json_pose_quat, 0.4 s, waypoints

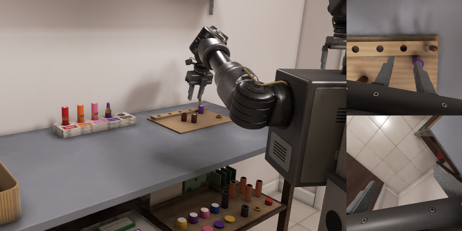R 572 -311 263, 0 0 -100, 0 100 0, 110. L 741 242 89, 28 8 -96, 28 -96 0, 38. Base. Camera -761 623 460, 94 -18 -29, -17 -98 5
{"right": {"position": [0.572, -0.311, 0.263], "rotation": [0.000, 0.000, -1.000, 0.000], "gripper": 0.110}, "left": {"position": [0.741, 0.242, 0.089], "rotation": [0.022, -0.979, -0.141, -0.145], "gripper": 0.038}, "base": [0.000, 0.000, 0.000]}

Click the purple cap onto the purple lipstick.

{"right": {"position": [0.572, -0.312, 0.263]}, "left": {"position": [0.752, 0.205, 0.070], "rotation": [0.020, -0.980, -0.130, -0.148]}}
